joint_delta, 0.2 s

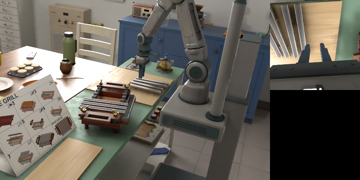R joints 2 17 -18 132 11 32 -30, 400 -105 131, 0 1 -100, -4 100 1, 27. Torso joints 501. Base. Camera -164 1429 802, 33 -84 -43, -92 -39 7

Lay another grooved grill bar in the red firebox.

R575557514489533454425500 B500500500
